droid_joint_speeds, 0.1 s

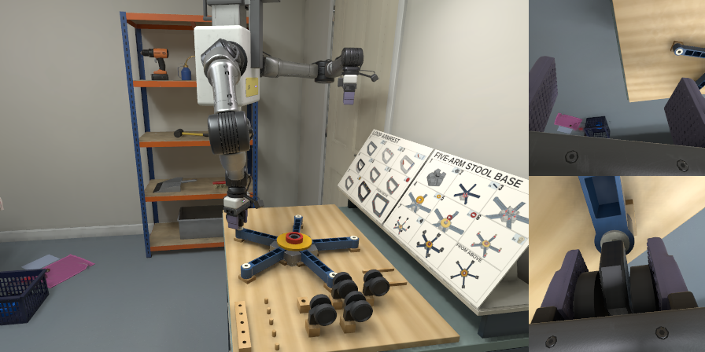R joints 37 58 -124 124 7 -59 -60, 100 -280 906, 0 1 -100, -27 -96 -1, 50. L joints 84 36 -77 112 89 -100 75, 470 130 1311, 0 0 -100, 0 -100 0, 94. Torso joints 598. Base. Camera 403 -1315 1406, -19 94 -29, 98 20 1

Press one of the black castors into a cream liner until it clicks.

[-0.06, -0.07, 0.02, -0.17, -0.02, 0.10, 0.03, 0.58, 0.00, 0.00, 0.00, 0.00, 0.00, 0.00, 0.00, 0.00, 0.000, 0.000, 0.000, 0.00]
